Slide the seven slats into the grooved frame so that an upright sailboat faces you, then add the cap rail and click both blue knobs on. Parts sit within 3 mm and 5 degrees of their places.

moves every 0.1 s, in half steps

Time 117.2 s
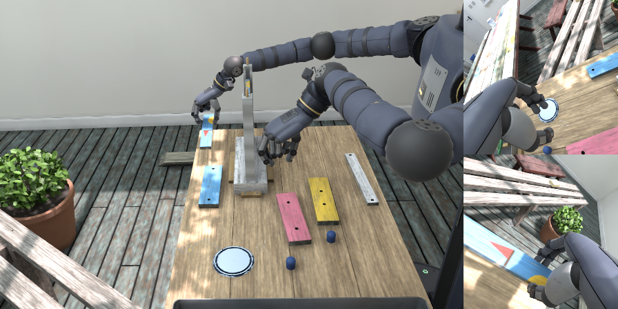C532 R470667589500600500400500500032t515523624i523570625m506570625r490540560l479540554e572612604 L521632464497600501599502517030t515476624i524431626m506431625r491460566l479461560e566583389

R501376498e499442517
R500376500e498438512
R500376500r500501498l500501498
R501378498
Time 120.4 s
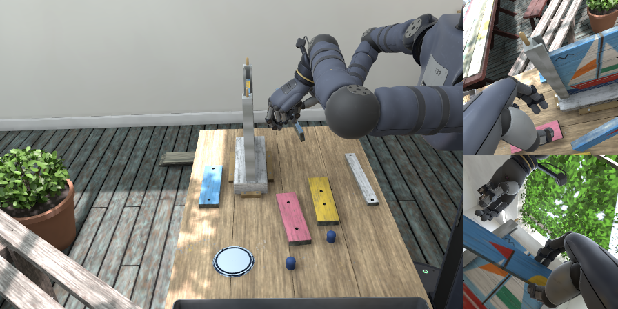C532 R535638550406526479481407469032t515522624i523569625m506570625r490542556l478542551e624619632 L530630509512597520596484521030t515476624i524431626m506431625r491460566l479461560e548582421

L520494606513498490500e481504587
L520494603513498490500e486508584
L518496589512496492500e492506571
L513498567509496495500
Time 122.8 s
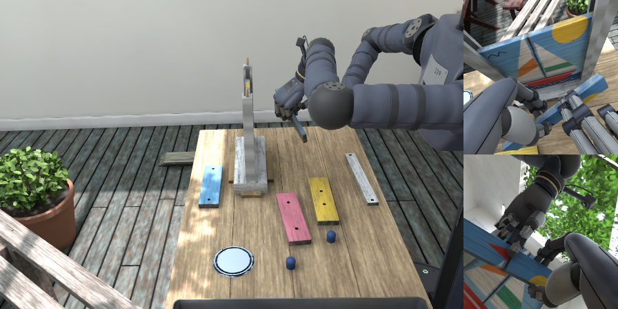C532 R535638550406526479481407469032t514522624i524569625m507570625r490543556l478542551e624619632 L536640536518593532595475517007t515466624i524444626m506445625r491460563l479461557e545590444

Li497513495r499500497l501500498
Rt504520495i499491498m499491497 Ll501499498
Rt501506499i500497499m500497499 Lr500500497l501499498
R501498498t500499500i500501500m500501500 Ll500500498
R503498500t500498500i500502500m500502500 Lr500499497l500500498
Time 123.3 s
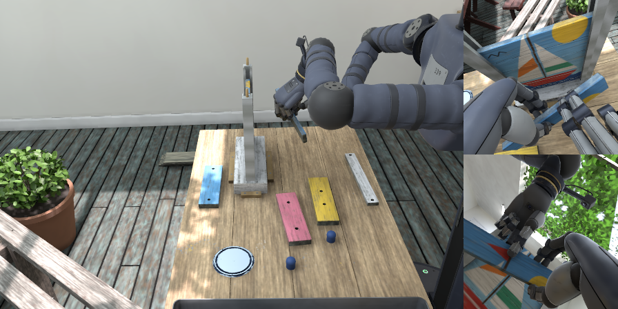C532 R535637550406526479482407469034t513520625i524569625m507570625r490543556l478542551e624619632 L536640536518593532595475517007t515466624i524444626m506445625r490460560l479460554e545590444

R509498502t500498500i500504500m500504500
R531492507t501496500i500505500m500505500 Lr500499498l500499498
R552486511t501488499i500513500m500512500r500499502l500499501 L498494499497500500500
R566482514t501489500m500511500r500498506l501498505 L490470502492504501500r500499498l500499498
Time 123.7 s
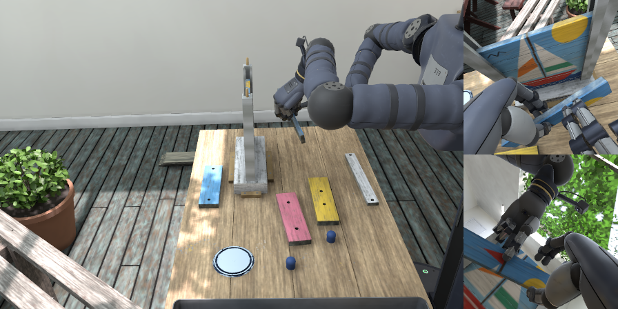C532 R541636551406526479481407469046t514515624i524576625m507577626r490543556l478542551e628616634 L536639536519593531595475517006t514466624i524445626m506444625r490459557l479459552e545590444

R560484512t501493500r500499504l500498504 L479442507486508502500
R535492508i500503500r500497504l501498506 L465414508480514502500e509436533
R510498503r500499505 L451396510476518504500r499499499e515424542
Rt500501500l501500504 L440390511477518507500e519426546
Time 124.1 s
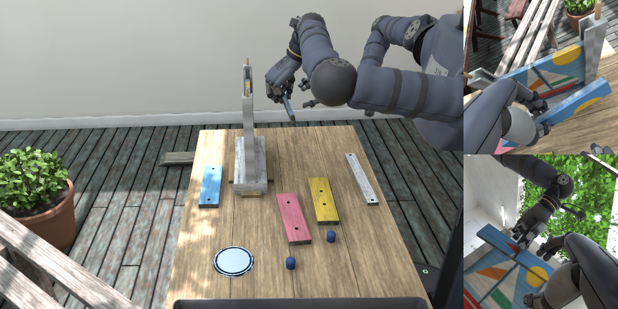C532 R550633553406526479481407469061t515508624i524584625m507585625r490540562l479539557e632610636 L529623537519597516597479512006t514466624i524445626m506444625r490458556l478459551e547578451

Rl500500502 L431398509478518511500e526422544
Rr500500502 L421410509482518519500e530428537
Rr500500501 L418420509488518524500e525448530
L431442506494514523500
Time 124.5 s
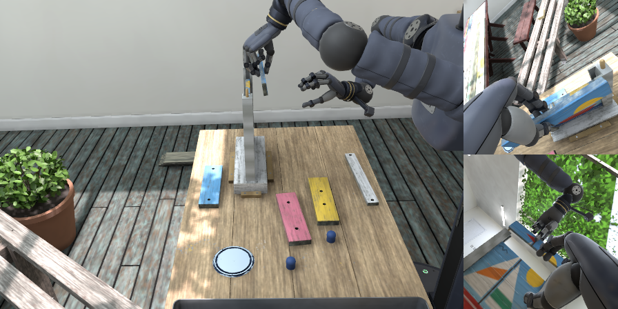C532 R550634553406526479481407469061t515509624i524584625m507585625r490540566l478539559e632610636 L513603539509600501600491501006t514466624i524445626m506444625r490458556l478459551e552564459

L448462504498510519500
L472482503498506512500
L492494501
hold
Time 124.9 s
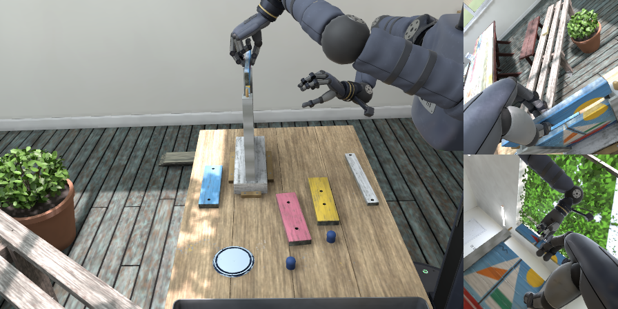C532 R549634553406526479481407469061t515509624i524584625m507585625r490540566l478539559e632610636 L506598539500600499600500496006t514466624i524445626m506444625r490458556l478459551e553562461

L501500498502500501500
hold
Lt504479493m500510495r500499500
hold
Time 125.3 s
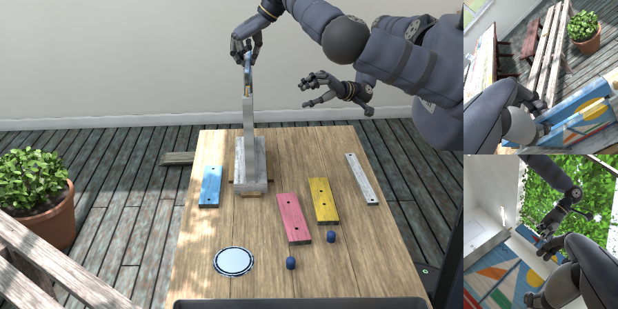C532 R549634553406526479481407469061t515509624i524584625m507585625r490540566l478539559e632610636 L506598539500600500600500496006t514466624i524445626m506444625r490457556l478459551e553562461

hold
L499506502499498502500
L496514502496496502500
L496524502496496502500
